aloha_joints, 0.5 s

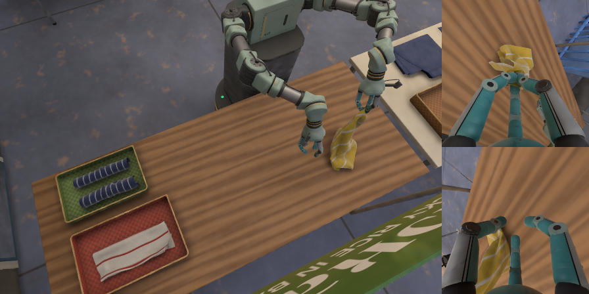R joints 105 17 -111 62 110 -73 -113, 736 -143 145, 47 -1 -88, -88 0 -47, 36, tips 0 -26 147, 23 13 147, -23 13 147. L joints 111 21 -97 70 -118 92 17, 685 118 249, 45 -5 -89, 89 -9 45, 0, tips 0 8 148, 7 0 147, -8 -5 148. Torso joints 257. Base. Camera 933 -688 1203, -34 16 -93, 42 91 1
[1.929, 0.361, -1.696, 1.216, -2.056, 1.606, 0.296, 0.00, 0.000, 0.008, 0.148, 0.007, 0.000, 0.147, -0.008, -0.005, 0.148, 1.827, 0.303, -1.935, 1.075, 1.915, -1.276, -1.970, 0.26, 0.000, -0.026, 0.147, 0.023, 0.013, 0.147, -0.023, 0.013, 0.147, 0.257, 0.000, 0.000, 0.000]

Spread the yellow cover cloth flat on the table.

[2.062, 0.343, -1.705, 1.199, -2.009, 1.742, 0.254, 0.15, 0.000, -0.013, 0.136, -0.018, 0.011, 0.129, 0.019, 0.011, 0.129, 1.827, 0.303, -1.935, 1.075, 1.915, -1.276, -1.970, 0.26, 0.000, -0.026, 0.147, 0.023, 0.013, 0.147, -0.023, 0.013, 0.147, 0.257, 0.000, 0.000, 0.000]
